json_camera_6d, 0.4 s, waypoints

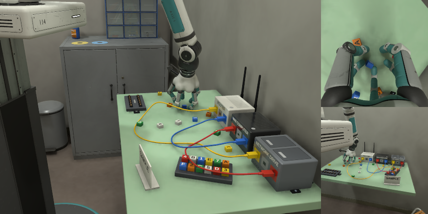R 98 -22 1209, -4 73 68, 97 19 -15, 53, tips 0 -34 146, 32 -10 147, 20 28 147, -22 28 147, -34 -10 147. Base. Camera 472, 1 -92 -39
{"arm": {"position": [0.098, -0.022, 1.209], "rotation": [0.233, -0.655, 0.719, 0.972, 0.187, -0.145], "gripper": 0.053, "thumb": [0.000, -0.034, 0.146], "index": [0.032, -0.010, 0.147], "middle": [0.020, 0.028, 0.147], "ring": [-0.022, 0.028, 0.147], "little": [-0.034, -0.010, 0.147]}, "base": [0.000, 0.000, 0.000]}

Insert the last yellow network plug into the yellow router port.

{"arm": {"position": [0.097, -0.020, 1.216], "rotation": [0.227, -0.464, 0.856, 0.973, 0.134, -0.185], "gripper": 0.042, "thumb": [0.000, -0.029, 0.145], "index": [0.025, -0.008, 0.145], "middle": [0.016, 0.021, 0.145], "ring": [-0.016, 0.022, 0.145], "little": [-0.026, -0.008, 0.145]}, "base": [0.000, 0.000, 0.000]}
